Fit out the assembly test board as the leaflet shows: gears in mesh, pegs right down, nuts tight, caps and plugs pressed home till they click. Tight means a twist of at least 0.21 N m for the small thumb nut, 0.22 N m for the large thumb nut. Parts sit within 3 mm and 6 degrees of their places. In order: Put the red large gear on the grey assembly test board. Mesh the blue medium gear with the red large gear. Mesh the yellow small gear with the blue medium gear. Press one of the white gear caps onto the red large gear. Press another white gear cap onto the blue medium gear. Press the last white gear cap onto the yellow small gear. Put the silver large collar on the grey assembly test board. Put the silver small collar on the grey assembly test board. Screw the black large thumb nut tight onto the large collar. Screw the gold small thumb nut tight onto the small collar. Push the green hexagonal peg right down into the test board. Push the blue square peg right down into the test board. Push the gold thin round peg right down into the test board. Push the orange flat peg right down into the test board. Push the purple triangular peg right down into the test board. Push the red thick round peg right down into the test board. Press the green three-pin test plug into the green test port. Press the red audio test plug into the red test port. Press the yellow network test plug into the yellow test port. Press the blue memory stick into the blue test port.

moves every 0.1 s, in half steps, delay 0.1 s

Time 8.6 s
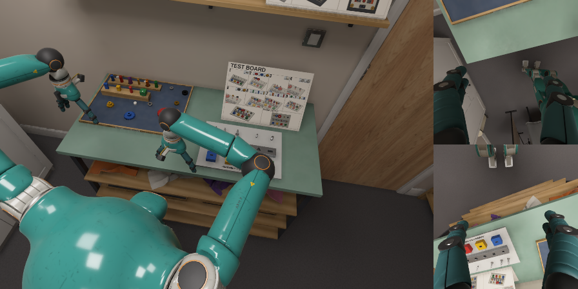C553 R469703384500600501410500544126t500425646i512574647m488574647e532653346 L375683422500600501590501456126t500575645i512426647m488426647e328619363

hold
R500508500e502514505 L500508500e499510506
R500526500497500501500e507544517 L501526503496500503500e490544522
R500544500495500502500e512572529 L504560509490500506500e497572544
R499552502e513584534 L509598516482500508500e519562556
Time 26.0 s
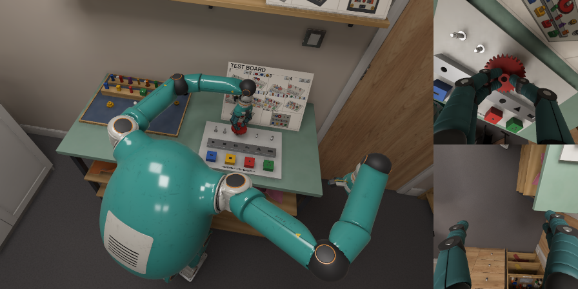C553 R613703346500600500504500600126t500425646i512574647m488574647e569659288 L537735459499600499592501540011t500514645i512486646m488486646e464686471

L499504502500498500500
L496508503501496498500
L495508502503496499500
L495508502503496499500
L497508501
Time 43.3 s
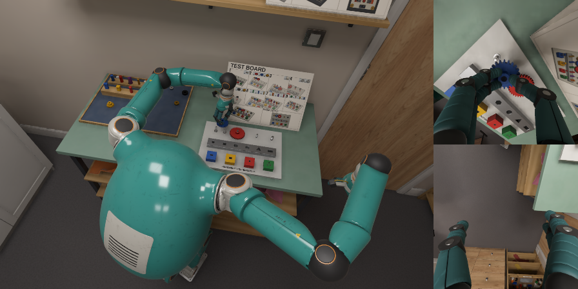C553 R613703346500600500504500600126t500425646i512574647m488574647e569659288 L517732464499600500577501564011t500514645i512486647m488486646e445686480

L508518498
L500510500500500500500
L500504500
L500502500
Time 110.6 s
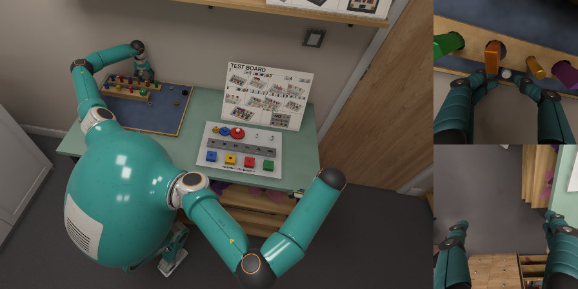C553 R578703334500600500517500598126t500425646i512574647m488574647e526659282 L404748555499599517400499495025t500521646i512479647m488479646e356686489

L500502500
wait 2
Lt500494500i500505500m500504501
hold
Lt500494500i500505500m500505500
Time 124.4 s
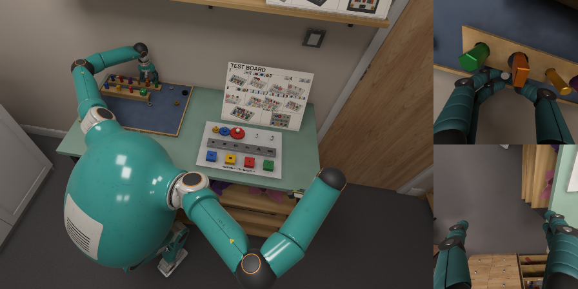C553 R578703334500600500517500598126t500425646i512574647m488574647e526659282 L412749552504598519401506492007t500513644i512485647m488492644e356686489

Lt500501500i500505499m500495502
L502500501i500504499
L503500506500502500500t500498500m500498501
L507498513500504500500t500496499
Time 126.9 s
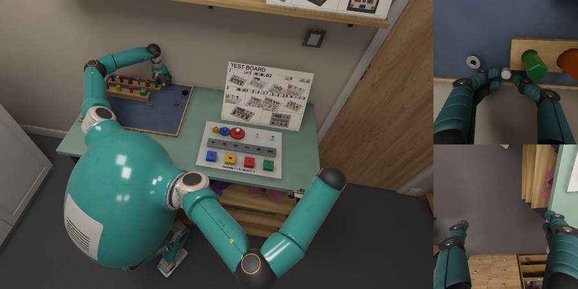C553 R578703334500600500517500598126t500425646i512574647m488574647e526659282 L431749550509598518402505519020t500519645i512481647m488484646e367690494

hold
Lt500501500
L500500500495504502500m500499500
L500500500487510507500
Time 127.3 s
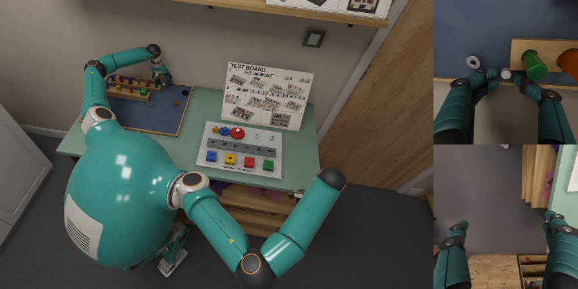C553 R578703334500600500517500598126t500425646i512574647m488574647e526659282 L431749550508598517402505519024t500521645i512479647m488480647e367690494

L498502499483514511500
L499502497480514512500
L499502497485512510500
L499502497493506505500
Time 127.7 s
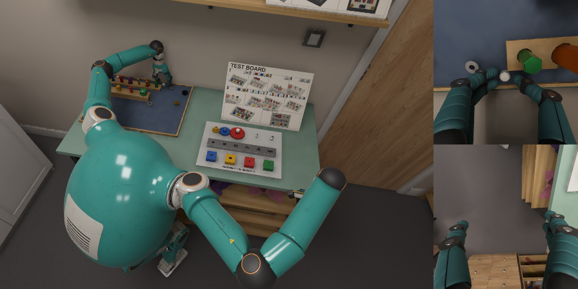C553 R578703334500600500517500598126t500425646i512574647m488574647e526659282 L431749550502600503404501528025t500522645i512479647m488480647e374691496

hold
hold
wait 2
L499500502t500495500i500506500m500505500
hold
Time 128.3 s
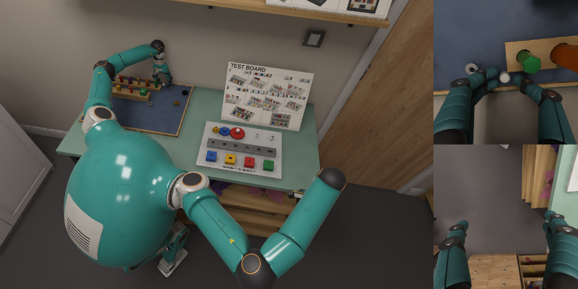C553 R578703334500600500517500598126t500425646i512574647m488574647e526659282 L430749549501600501405500530025t500521645i512479647m488480647e376692496

Li500506500m500505500
Lt500495500i500506499m500505500
Li500506499m500505500
Lt500495500i500506500m500505500
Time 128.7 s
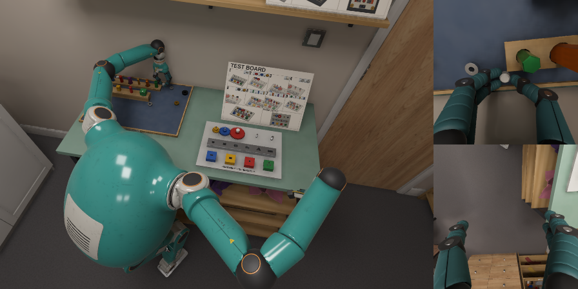C553 R578703334500600500517500598126t500425646i512574647m488574647e526659282 L430749550501600501405500530012t500515645i512486647m488486647e377692496

Lt500501500i500501500m500505500
Lm500503500
Lt500494498i500505498m500503499
Lt500488496i500508497m500505497
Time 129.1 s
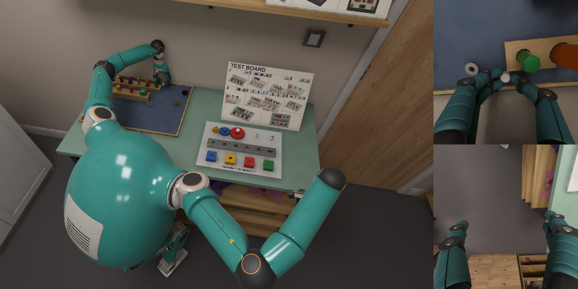C553 R578703334500600500517500598126t500425646i512574647m488574647e526659282 L430749550501600501405500530011t500516646i512487647m488490647e377692496

hold
Li500508497m500506497
hold
hold
L500496500
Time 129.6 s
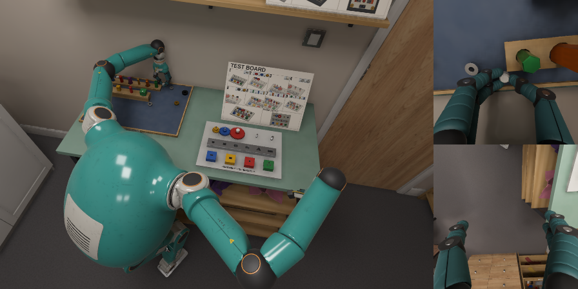C553 R578703334500600500517500598126t500425646i512574647m488574647e526659282 L430749550501600501405500530008t500513645i512488647m488490646e376692496

L500490500
L501476498
L505460496
L519442483500502500500
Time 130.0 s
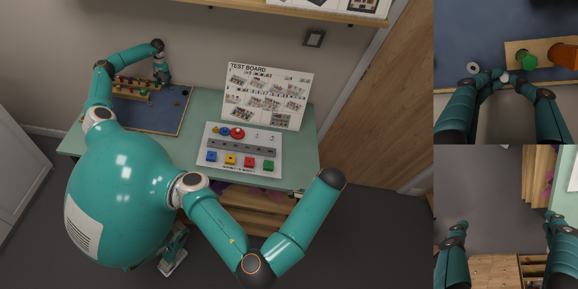C553 R578703334500600500517500598126t500425646i512574647m488574647e526659282 L430747549501600501404500530008t500513645i512488647m488490646e376691496

L538432464500506500500
L559438441498508499500
L576454423498510499500
L586472413498510499500
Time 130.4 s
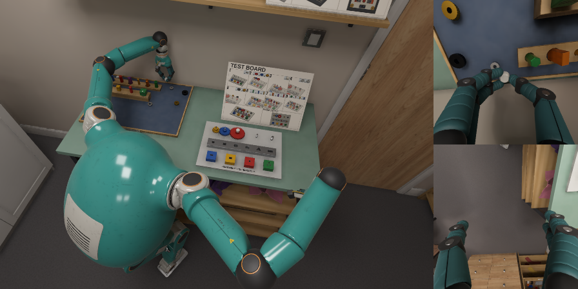C553 R578703334500600500517500598126t500425646i512574647m488574647e526659282 L438733542501600501406501533008t500513645i512488647m488490646e378686497

L590486410498510499500
L590496410498512499500
L590498410499512497500
L588500409497510496500
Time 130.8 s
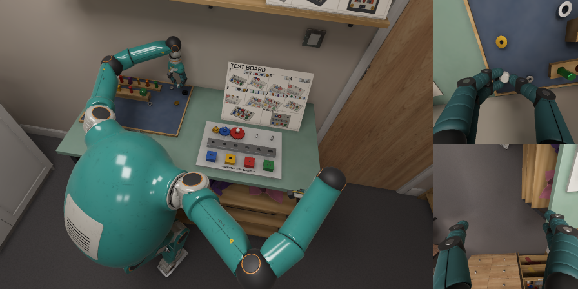C553 R578703334500600500517500598126t500425646i512574647m488574647e526659282 L458729522502600501409502541008t500513645i512488647m488490646e388686498

L587500411496510498500
L589500412498510499500
L590500410499512497500
L590500410497512496500e582498483
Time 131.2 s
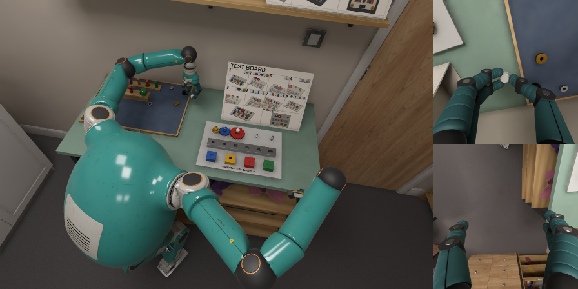C553 R578703334500600500517500598126t500425646i512574647m488574647e526659282 L478729503503600500412503548008t500513645i512488647m488490646e403688497

L587500411497510496500
L587502411499510497500
L587506411499510497500
L585512414499510497500
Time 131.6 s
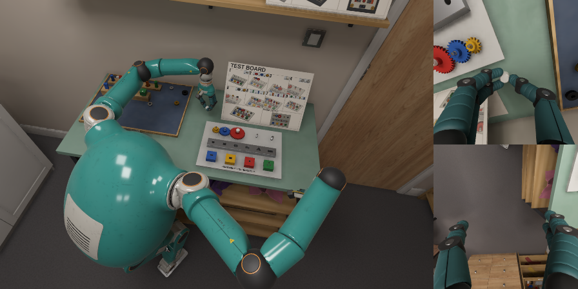C553 R578703334500600500517500598126t500425646i512574647m488574647e526659282 L498730483505600498417505555008t500513645i512488647m488490646e423688492

L580518420499508497500
L561524438501506498500
L541528458
L520524479i500509497
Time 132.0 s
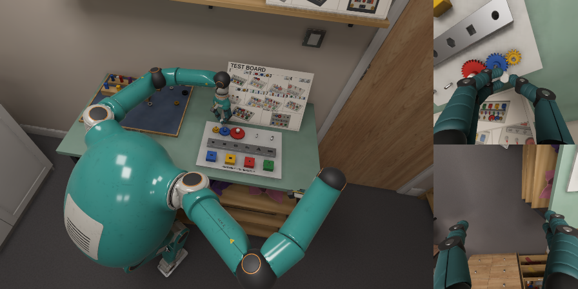C553 R578703334500600500517500598126t500425646i512574647m488574647e526659282 L515733466506600498420506560008t500513645i512488647m488490646e440689483

L508520493
L503512499
Li500509496
hold
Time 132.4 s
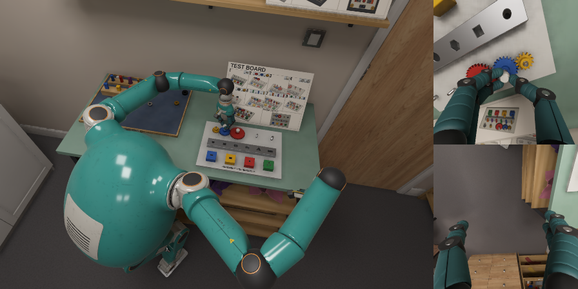C553 R578703334500600500517500598126t500425646i512574647m488574647e526659282 L518738463506600498421506560008t500513645i512488647m488490646e443691481

hold
hold
L500504500
L503508499497500501500
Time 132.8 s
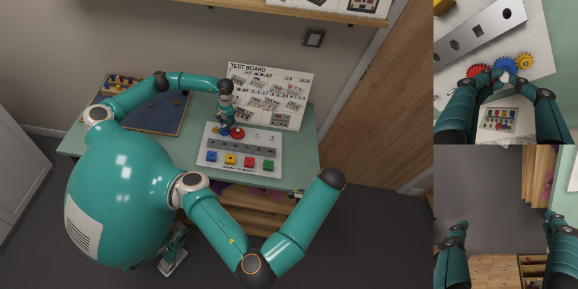C553 R578703334500600500517500598126t500425646i512574647m488574647e526659282 L518738463507600498421506560008t500513645i512488647m488490646e443691481

L503510499t500490496
L502510501499500502500
L502512501
L500512500
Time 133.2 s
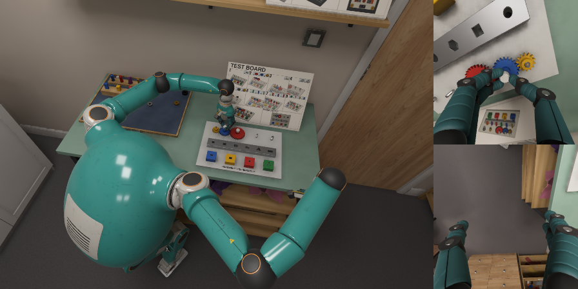C553 R578703334500600500517500598126t500425646i512574647m488574647e526659282 L519740463506600497421506560007t500513645i512488647m488490646e443692481

L500508500
L500502500
hold
hold
L500508500
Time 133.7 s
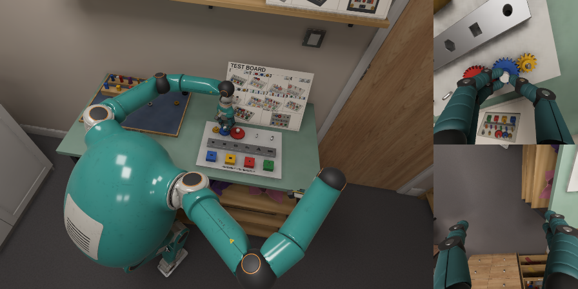C553 R578703334500600500517500598126t500425646i512574647m488574647e526659282 L519741463505600497421506560007t500513645i512488647m488490646e443693480

L500516500
L500520500
L500524500t500488495i500510496m500508497
L500522500t500487494i500511496
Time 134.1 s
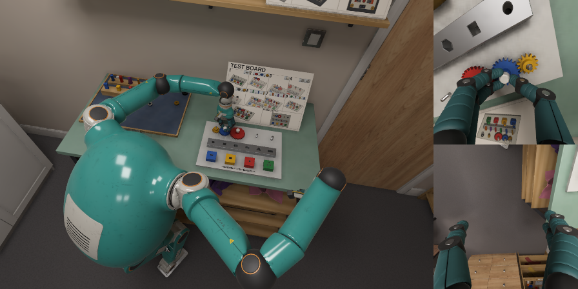C553 R578703334500600500517500598126t500425646i512574647m488574647e526659282 L519743463506600497421507560007t500513645i512488646m488490646e443694480

hold
L498508499
L498500499
L500494500
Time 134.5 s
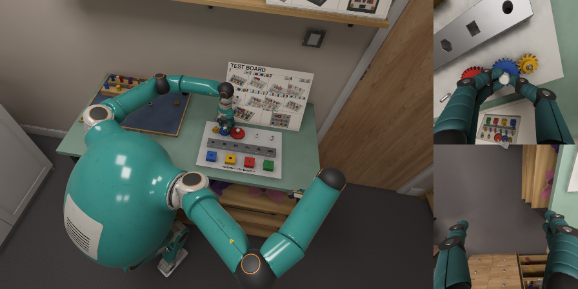C553 R578703334500600500517500598126t500425646i512574647m488574647e526659282 L519743463506600497421507560007t500513645i512488646m488490646e443694481

L500490500
Lt500490496i500510497m500507498
Lt500491497i500509497m500506498
Lt500490496i500510496m500507497
Lt500488495i500511496m500508497
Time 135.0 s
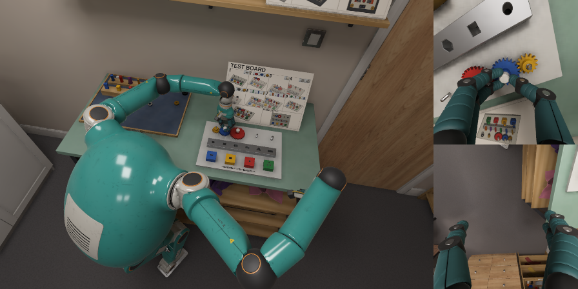C553 R578703334500600500517500598126t500425646i512574647m488574647e526659282 L519743463505600497421506560007t500513645i512488647m488490647e443694480

L500494500t500490496i500509496m500507497
Lt500497499i500503499m500502499
Lt500501500i500499500m500499500
Lt500502500i500498500m500498500
Lt500503500i500497500m500496500
L498500499t500504500i500496500m500495500
Lt500506500i500493500m500492500
